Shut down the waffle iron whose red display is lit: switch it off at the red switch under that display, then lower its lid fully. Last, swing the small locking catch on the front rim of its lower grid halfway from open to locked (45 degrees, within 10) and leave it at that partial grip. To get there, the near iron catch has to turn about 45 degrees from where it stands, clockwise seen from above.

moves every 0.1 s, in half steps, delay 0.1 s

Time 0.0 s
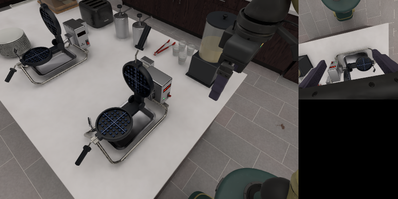C552 R549576321501600500434500425110e601557278

hold
R500508504501502503500
R499520513499506506500
R498540529498512512500
R495562545500518521500
R495578554500522525500
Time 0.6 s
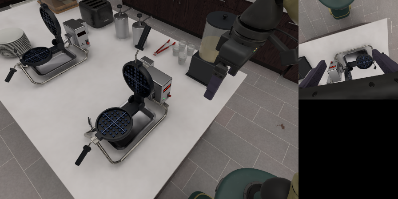C552 R548583325493600499429495430110e603557277

R497584558499526527500
R495588562498526529500
R494588563499526530460
R493586565499526530460
R494586563499526530460
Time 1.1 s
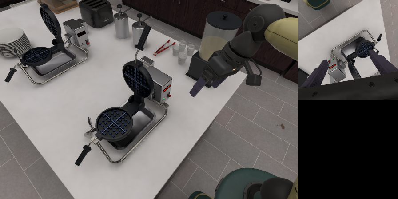C552 R547607342468595502418474448087e609557275

R496586564500526528460
R495586566500526528460
R495586566499526527463
R496586564498526529500
R497586567499526530500
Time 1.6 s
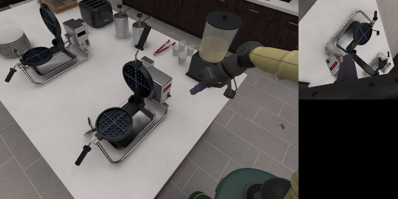C552 R545631359446584511418451469000e605557281

R497586567500526528500
R498586565499526527500
R498586565499526527500
R498586568500526528500
R498586568499526530500
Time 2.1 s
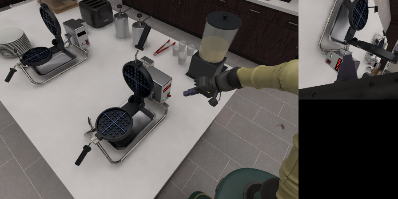C552 R545654377431568525429431489000e595562300

R498586568499526530500
R498584568500528528500
R501586567500528528500
R501584567499526530500
R500586569499526530500
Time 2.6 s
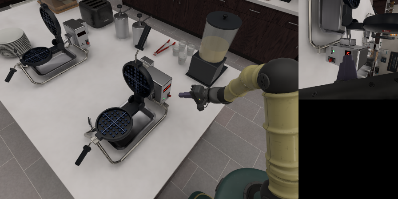C552 R545678395424549543449414506000e587578329

R500586569500526528500
R500584564500526528500
R501578560500524528500
R502562549501520523500
R501542535500514516500
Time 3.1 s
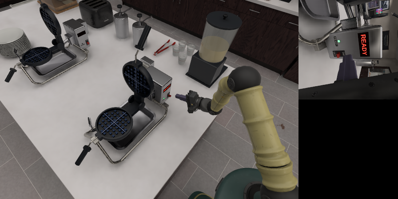C552 R545701412426530560474405516000e584605352

R499522518500508509500
R499508506
hold
hold
R497500501
R489502507
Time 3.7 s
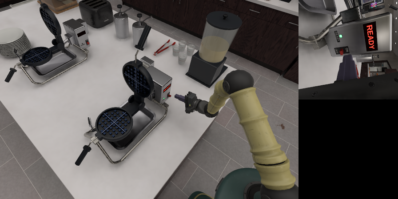C552 R545705416427526564481403518000e584614357

R480504514
R470508524
R464512528
R473516519
R488520509
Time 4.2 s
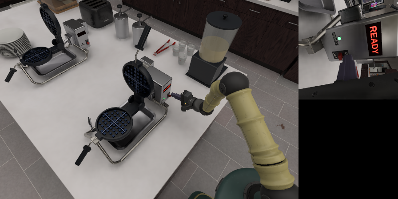C552 R539707421427526564481403517000e581617357

R498518503
R499512502
R500508500
hold
R500500500
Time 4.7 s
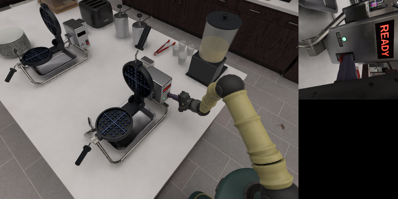C552 R537711422427526564481403518000e580621359

hold
R500498500
R503492495496498502500
R508482491490496506500
R516468484482492511500
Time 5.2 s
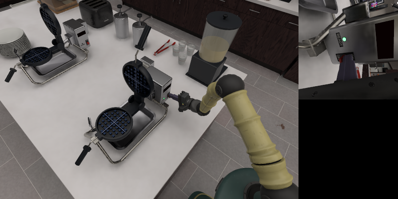C552 R537710422427526563481404519000e580621359

R523458476475490516500
R522450473471488518500
R517446475469486519500
R511444476469486519500
R506444481469486519500
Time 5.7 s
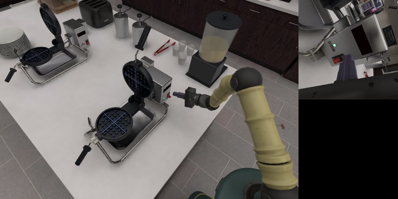C552 R542699416418528549492408539000e592610357

R500444484469486519500
R496442486469486519500
R490440490470486520500
R483440493470486520500
R475440495469486519500
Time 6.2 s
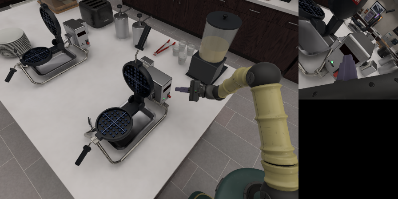C552 R542683412408524530501423564000e600602353

R471440498469486519500e498494496
R470438499469486519500
R469440501469486519540
R469438501470488520540
R469438501470488520540
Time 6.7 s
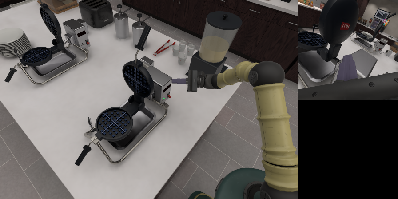C552 R534666411402513512503446584008e600600352

R469436501469488519532
R469436501469486519500
R471438502470486520500
R471438502469488519500
R471436502469488519500
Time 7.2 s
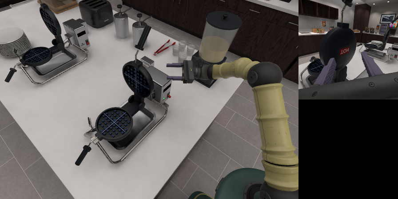C552 R526649412400497498499473596061e600602354

R471436502470488520500
R471436502470488520500
R473436503469486519500e485512506
R473436503469486519500
R470436504469488519500
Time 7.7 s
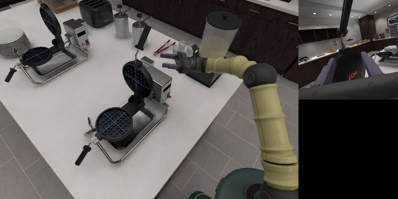C552 R518632413403477490489502599061e598605355

R472438505469488519500
R474438506470488520500
R475440504470488520500
R476444505471490518500
R484458505479492513500
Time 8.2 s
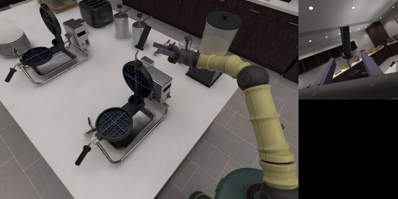C552 R510615414411457488474527593061e594608356

R490472501488494509500
R495488502494498503500
R499496502
hold
hold
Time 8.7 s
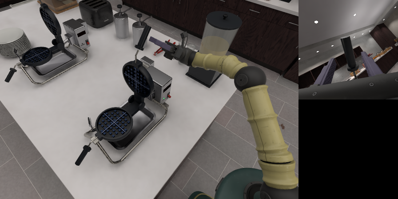C552 R507608415414449490468536588061e593609357

R492494498
R481488496
R464480494
R453474494
R449472496
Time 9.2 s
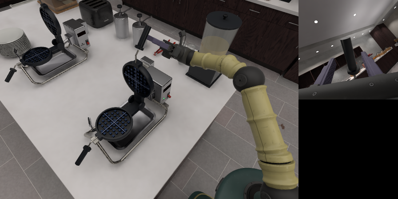C552 R503606414414449490468536588061e590609356

R452472496
R464478495
R477486496
R489492499
hold
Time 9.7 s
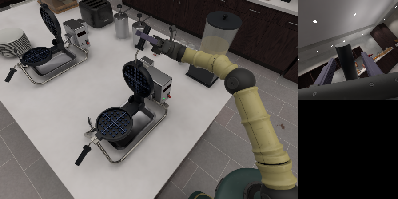C552 R492599413414450490468536588061e584611355

hold
R503500499500500500460
R500500500500500500460
R500500500500500500460
R500500500500500500464
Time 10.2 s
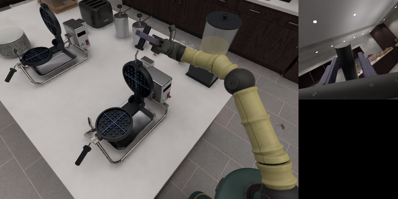C552 R492599413414449490468536588036e583611355

hold
hold
R498498496
R482496478506500497500
R461494455512500491500e482470476
R439496429519500483500e472456464
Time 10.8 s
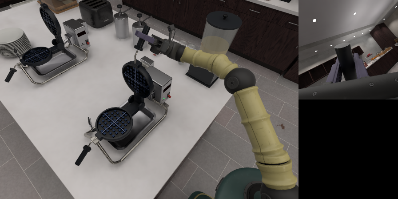C552 R489599411413451489469534589027e583610354

R425500414522500481500
R420506409523500479500
R422514410523498479500
R423520413523498479500
R425528414523498479500
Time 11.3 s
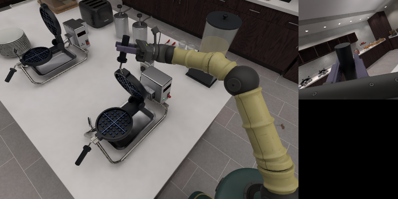C552 R470600389406472481475519595027e575598343

R426534415522498481500
R429540418522498481500e460482457
R430546421521498480500
R433552423521498480500
R436558427521498480500
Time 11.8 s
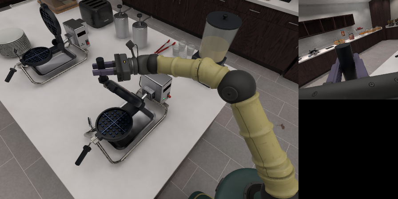C552 R449611366403497477477502597027e565591332

R439564429521500480500
R440570432522500478500
R442574435522500478500
R447578440521500480500
R450584442521498480500
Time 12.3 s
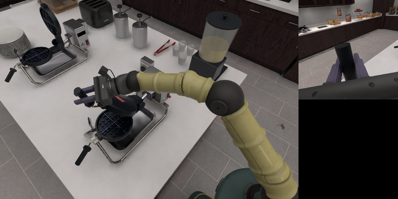C552 R433631347405522479476484596027e554592322

R454588447521498480500
R457592450521500480500e447528463
R461596455521500480500e448532462
R465600460521500480500e449538464
R470602464521500480500
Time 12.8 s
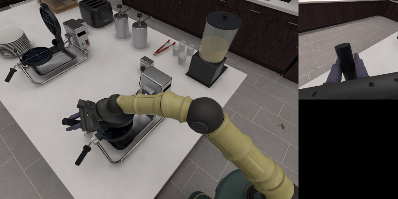C552 R421657334411544487471468590027e540599312

R473602471521500480500
R479594477519500483500
R485582482515500486500
R489564487511500488500
R493548492508500491500
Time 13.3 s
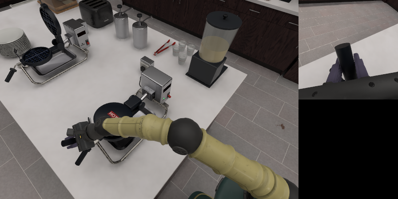C552 R415683327421561497464457583027e528611303

R494536494506500494500
R496528495505500496500
R498522496502500497500
R497514498502500497500
R498510499
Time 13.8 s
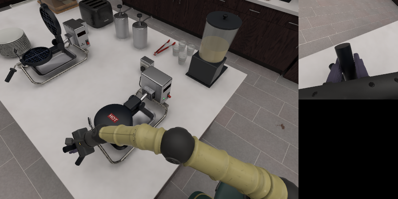C552 R414692326424565501462454580027e523617299

R498508499501500498500
hold
R498498499
hold
hold
R500494500497500501540
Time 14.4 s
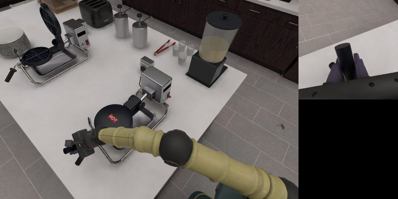C552 R414694326425566502461453579027e522619297

R503492499497500501540
R513488501500498496535
R525482500505496491500
R543468501511492485500
R557456509515488478500
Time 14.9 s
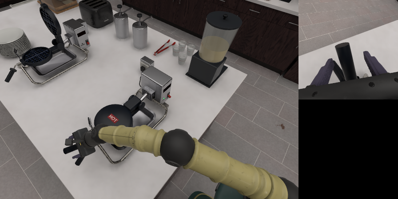C552 R416691326427568502458454578072e523615296

R557452532519486479500
R547458554524484482460
R531472575529484484460
R517482583532484488460
R505492585531486494460
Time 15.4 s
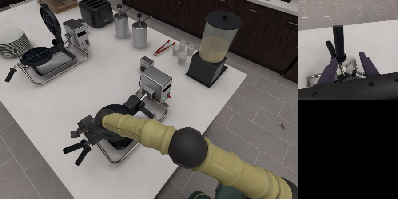C552 R429680337439579508441448561043e527606293

R498494584532488500476
R495498578534488501500
R495498566531490502500
R496498548521494503500
R498498531514496503500
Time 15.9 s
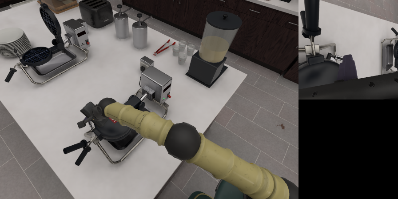C552 R429679358439576524433435536000e526612300

R499498513
hold
hold
R500500500
R499500502
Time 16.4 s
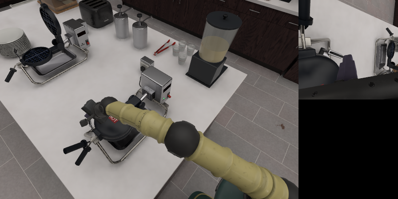C552 R429679362438573528434432530000e526613302

R493508505
R483520509
R476534514
R471538518
R473532515
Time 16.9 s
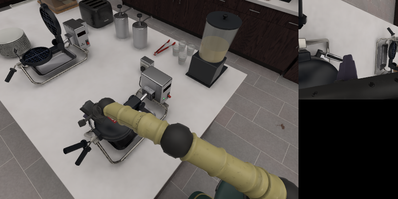C552 R425684365438573528433432531000e524620304

R481524510
R497512505
R512502502
R517496503
R516498504
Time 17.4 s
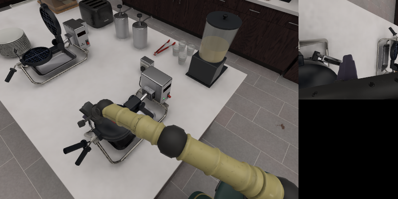C552 R423689367438573528434432530000e522628307

R516500504
R517500503
R518500501
R515500497501500498500
R513500498
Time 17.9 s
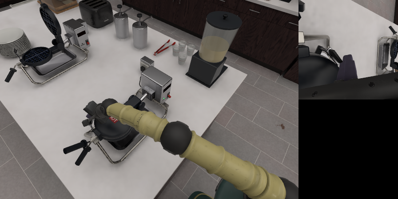C552 R427689368438573528434432530000e524622307

R509500496
R506500497
R505500498
R504500498
hold
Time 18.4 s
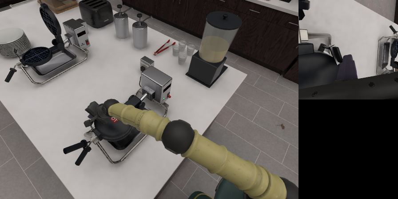C552 R429689367438573528433432530000e525619306

hold
R504490498
R509476496500500500540
R518452492500500500540e512460484
R527436488500500500540e520442477
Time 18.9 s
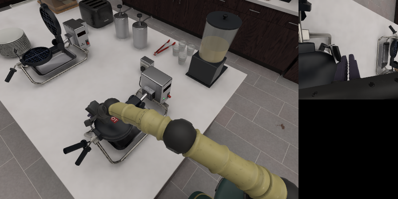C552 R431685367438573528433432530016e526617306

R540428481500500500540e532426477
R551430478500500500540e542418475
R552436477500500500540
R547444478500500500524
R534460485
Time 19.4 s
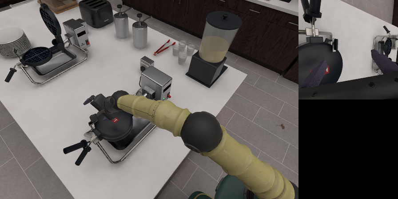C552 R442667361437573528434431530110e535597299

R521476491
hold
R503496499
R500500500
hold
R499502502
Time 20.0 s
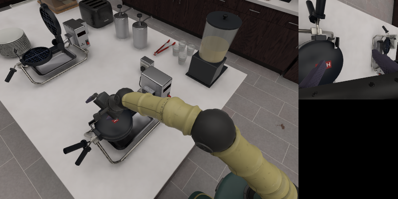C552 R446663359438573528434432530110e540591297

R491510504
R480520507
R463536513
R450550520
R444558521
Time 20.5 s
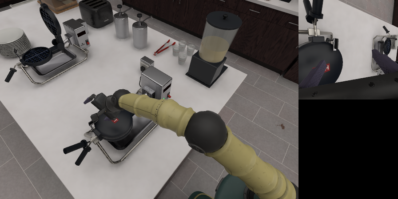C552 R442667361438573528433432530110e536596299

R447554521
R460540514
R472526509
R480512507
R484504507
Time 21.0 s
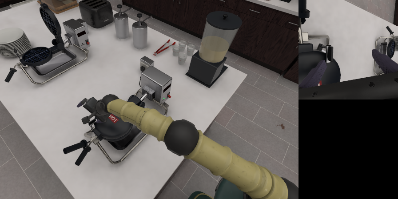C552 R429680366438573528433432530110e526615303

R489498507
R492498507
R492498507500500500500
R492500507
R493500505
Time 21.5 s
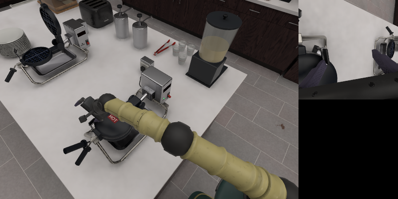C552 R426680368438573528433432530110e524621305

R495500504
hold
hold
hold
R506490497
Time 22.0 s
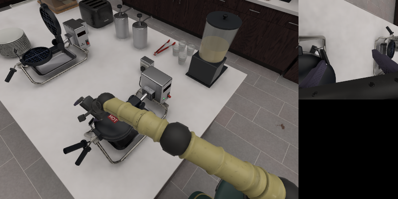C552 R425681369438573528433432530110e524623306

R516478493
R531460485
R543444481
R547432478
R547426478
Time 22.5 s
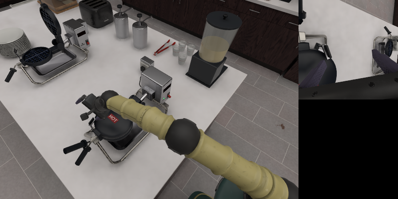C552 R431673366438573528434432530110e528610303

R544426479
R539434483
R527452488
R517472494
R508488498
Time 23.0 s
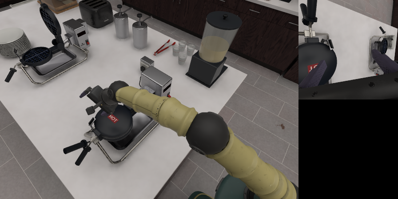C552 R442655361438573528434432530110e538593296

R503496499
hold
hold
hold
hold
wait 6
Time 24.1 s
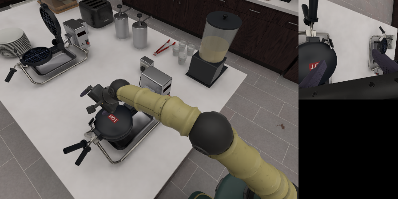C552 R443653361438573528433432530110e538592296

hold
hold
hold
hold
hold
